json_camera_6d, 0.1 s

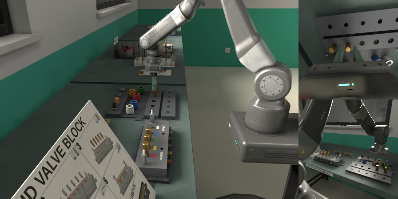R 26 -61 1226, 0 92 39, -10 39 -91, 31. Base. Camera 1316, -1 -92 -40
{"arm": {"position": [0.026, -0.061, 1.226], "rotation": [0.995, 0.038, -0.097, -0.104, 0.393, -0.914], "gripper": 0.031}, "base": [0.000, 0.000, 0.000]}

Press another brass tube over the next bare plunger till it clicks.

{"arm": {"position": [0.027, -0.049, 1.231], "rotation": [0.995, 0.037, -0.097, -0.104, 0.392, -0.914], "gripper": 0.031}, "base": [0.000, 0.000, 0.000]}
